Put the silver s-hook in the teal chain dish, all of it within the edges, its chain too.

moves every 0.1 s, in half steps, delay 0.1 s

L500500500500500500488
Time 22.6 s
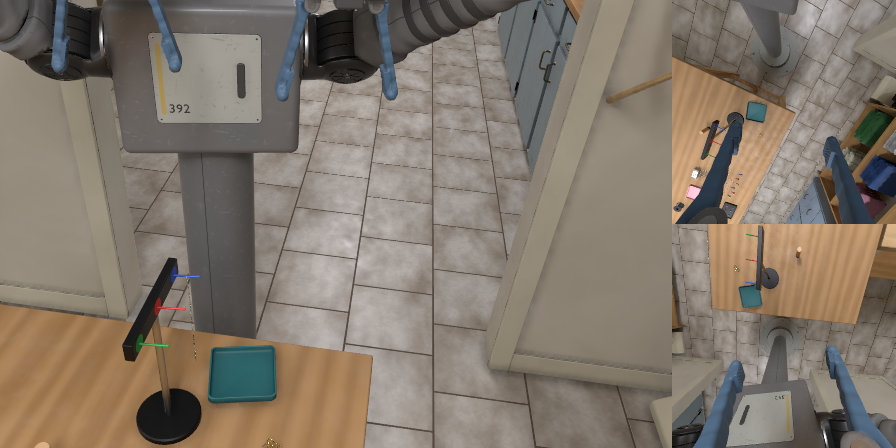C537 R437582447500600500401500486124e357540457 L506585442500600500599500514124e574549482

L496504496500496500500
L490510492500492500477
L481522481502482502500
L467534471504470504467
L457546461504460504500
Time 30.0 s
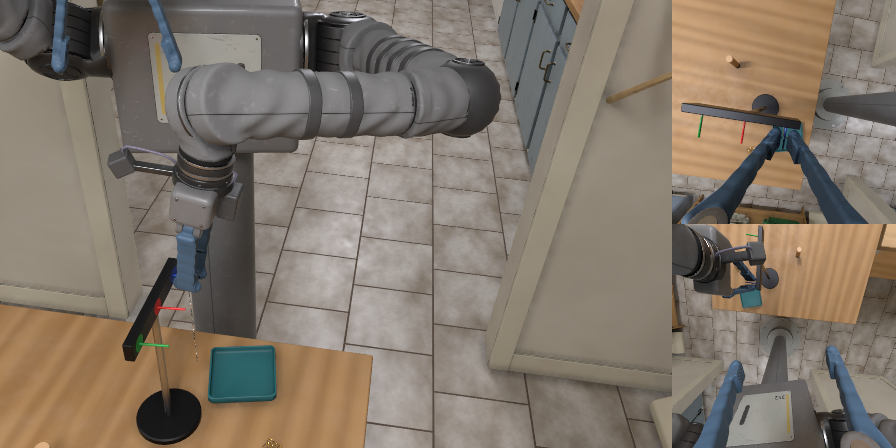C537 R437582447500600500401500486124e357540457 L462637409483598502514500599010e547584444

hold
hold
hold
hold
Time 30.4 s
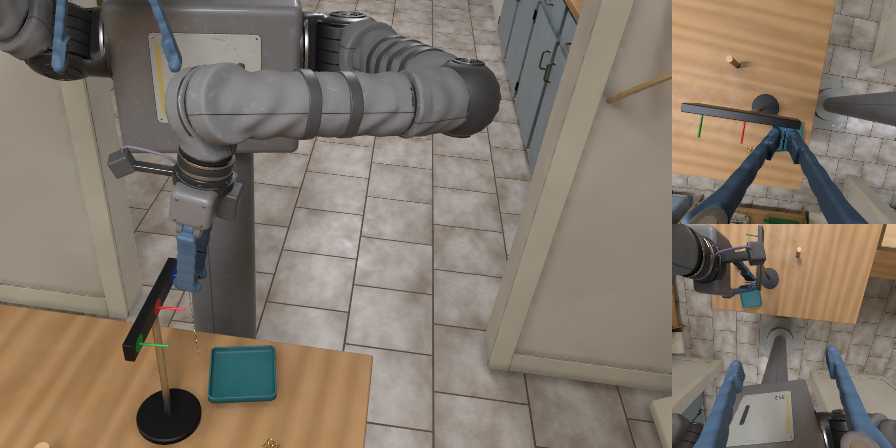C537 R437582447500600500401500486124e357540457 L462637409483598502514500599010e547584444

hold
hold
hold
hold
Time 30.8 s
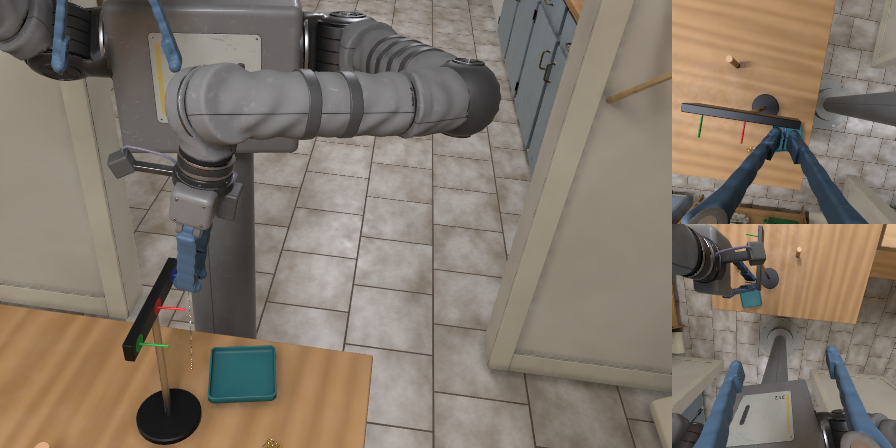C537 R437582447500600500401500486124e357540457 L462637409483598502514500599010e547584444

hold
hold
hold
hold
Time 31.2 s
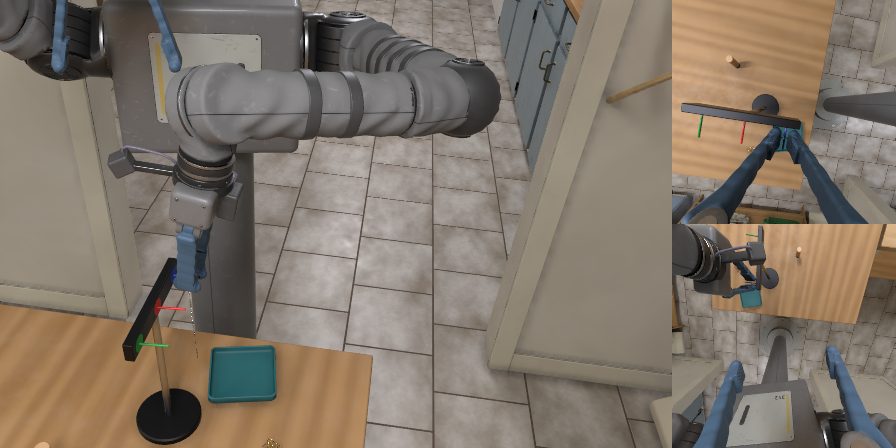C537 R437582447500600500401500486124e357540457 L462637409483598502514500599010e547584444

hold
hold
hold
hold
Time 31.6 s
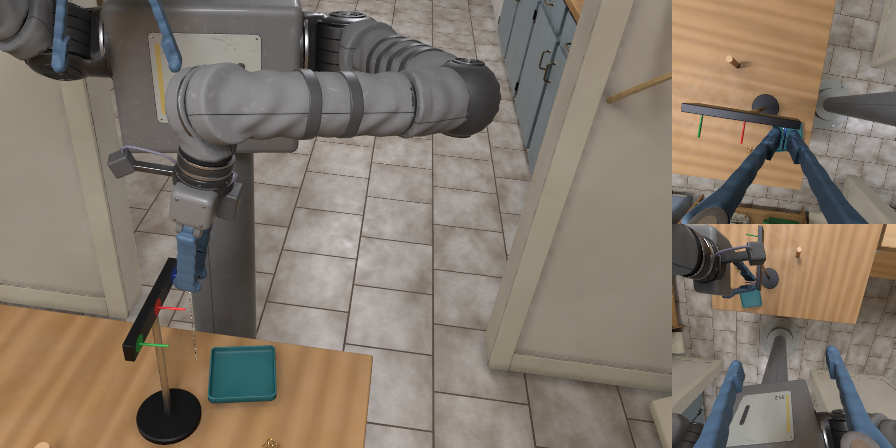C537 R437582447500600500401500486124e357540457 L462637409483598502514500599010e547584444

hold
L504498500
L512496498
L524494497
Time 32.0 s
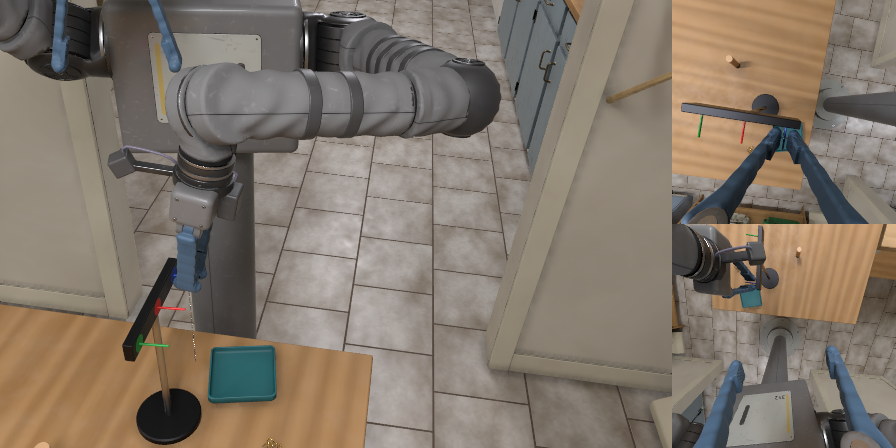C537 R437582447500600500401500486124e357540457 L462637409483598502514500599010e548584444

L538494495
L550498495
L558502500498500500500
L556514512494500504500
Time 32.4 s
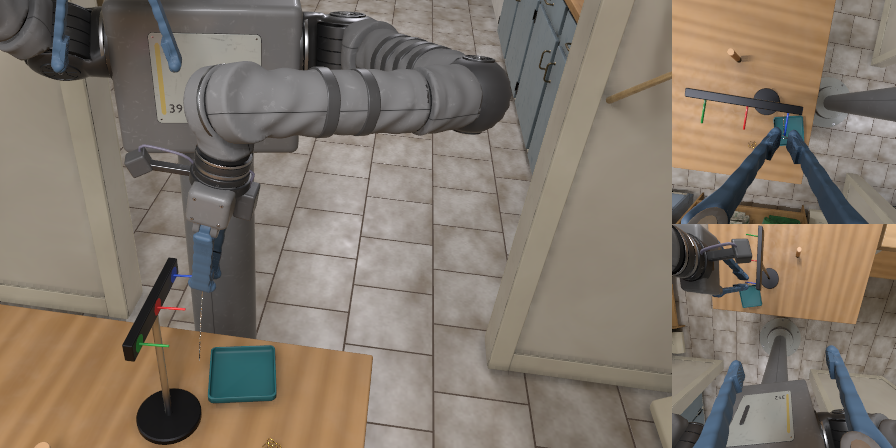C537 R437582447500600500401500486124e357540457 L469636408483598502514500599010e553583446

L549526525488500508500e575538536
L541548535482498511500
L533566535478498513500
L521584525476498515500
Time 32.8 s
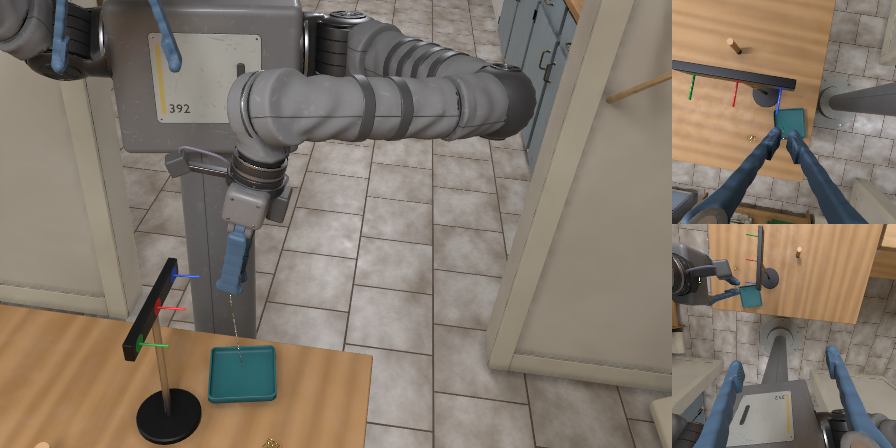C537 R437582447500600500401500486124e357540457 L476642412478597494513509599010e565590452

L512594514476498515500
L504600506482498511500
L502602504
L500602502494500504500
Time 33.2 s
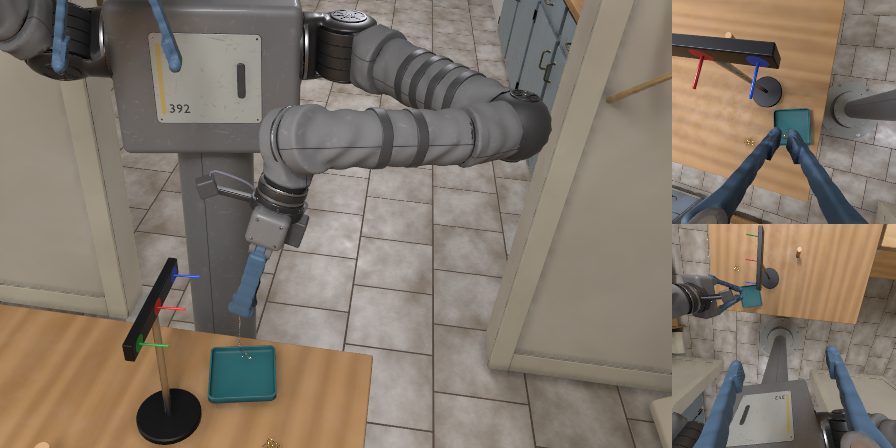C537 R437582447500600500401500486124e357540457 L477657414472594483511521597010e572602457

L500604502
L500598502
L502590502
L504576504
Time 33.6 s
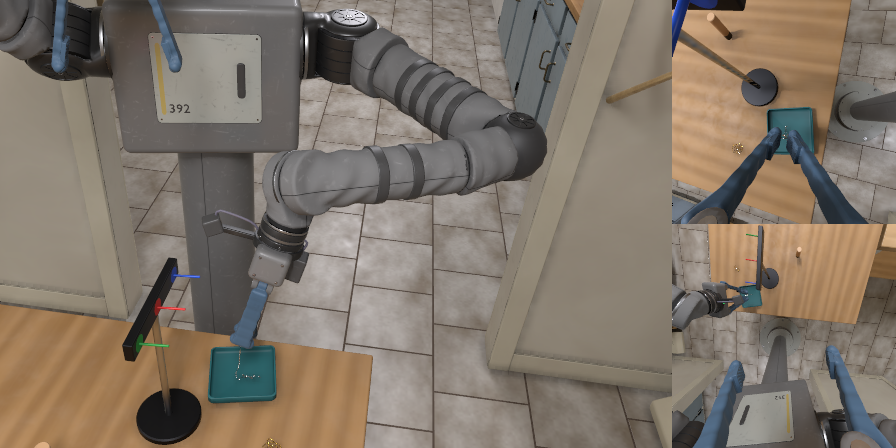C537 R437582447500600500401500486124e357540457 L477673414471594482511522597010e573611458

L508564508
L512554512
L514546516
L514536514
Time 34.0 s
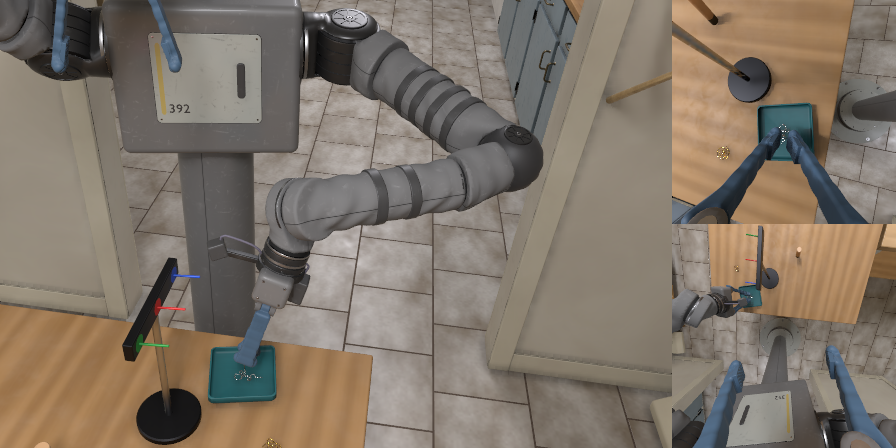C537 R437582447500600500401500486124e357540457 L479682416471594482511522597010e574616460

L510526512
L506516508
hold
hold
